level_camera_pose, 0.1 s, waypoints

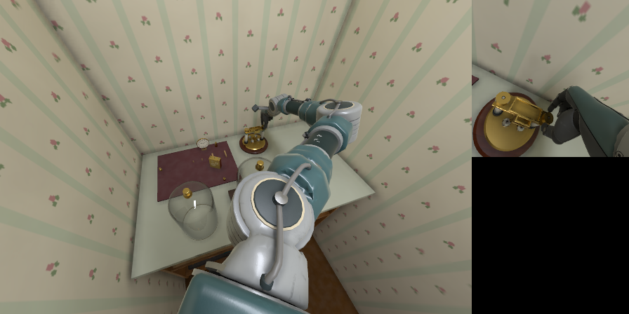R 158 561 726, -1 100 -1, -14 1 99, 14, tips 15 28 124, 16 69 125, 7 44 69, -10 41 62, -22 40 56. Base. Head -73 49. Camera 698, 0 75 66, 100 0 0
R539640432499600499486501599014t500500500i500500500m500500500r500500500l500500500 B500500500 E500500

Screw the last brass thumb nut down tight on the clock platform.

R540641432499600499486501599014t491501501i507499500m500499499r500500499 B500500499
